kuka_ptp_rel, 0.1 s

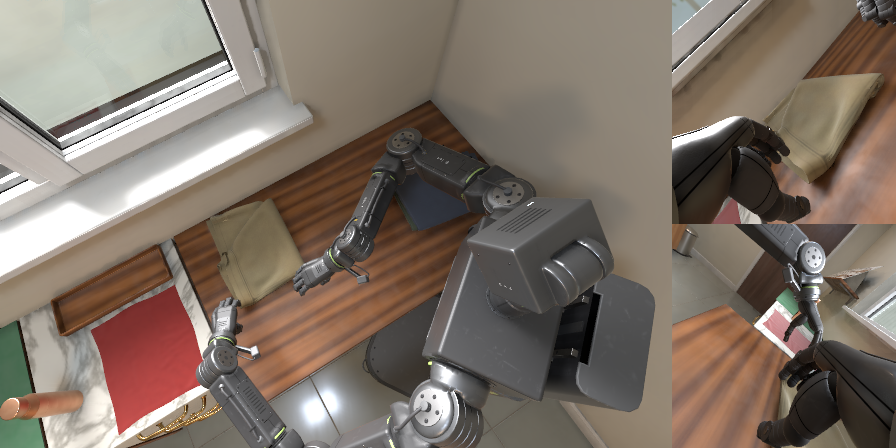R joints 64 30 -87 122 28 -56 51, 426 70 121, 16 19 -97, 61 75 24, 48, tips 13 9 104, 18 70 105, 3 70 105, -10 71 102, -23 72 92. L joints 42 47 -42 85 87 -54 -39, 583 220 92, 12 -16 -98, -58 79 -20, 47, tips 12 -10 105, 18 -69 105, 3 -69 105, -11 -69 102, -24 -72 92. Torso joints 707. Base. Camera 241 202 1068, 20 -32 -93, -91 -42 -5

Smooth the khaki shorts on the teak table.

R: PTP_REL {A1 -0.11, A2 2.81, A3 0.24, A4 0.72, A5 0.47, A6 0.87, A7 -0.11}
R: GRIP(50.2)
L: PTP_REL {A1 -0.19, A2 -0.62, A3 0.04, A4 -0.65, A5 0.15, A6 0.43, A7 -0.37}
L: GRIP(46.9)
